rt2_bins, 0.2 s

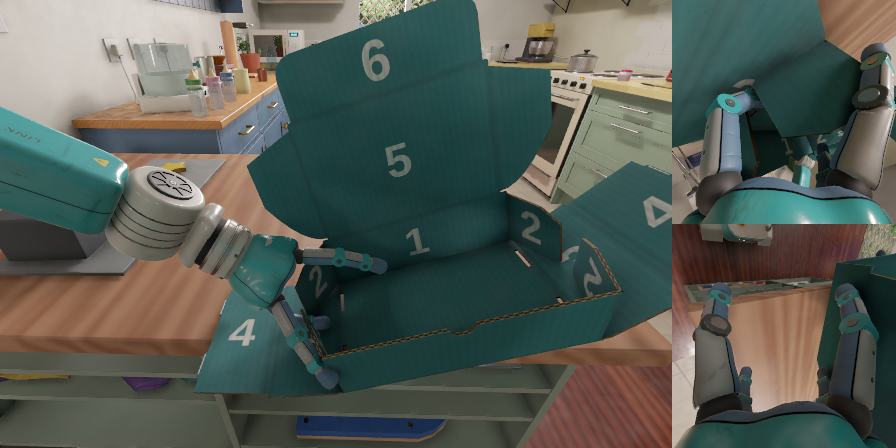R 422 -331 927, -1 64 -77, 70 55 44, 126, tips 0 -73 123, 72 0 123, 0 75 122, -72 0 123. L 424 -1 881, 1 -81 -58, 100 2 -1, 126, tips 0 89 113, 30 0 122, 0 -94 109, -73 0 123. Base. Head 0 31. Camera 165 0 1152, 85 0 -52, 0 -100 0

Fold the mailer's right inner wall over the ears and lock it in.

0 128 127 127 128 128 128 0 128 128 128 129 128 128 128 127 128 128 128 128 128 128 128 128 128 128 0 128 128 128 128 128 128 128 128 128 128 128 128 128 128 128 128 128
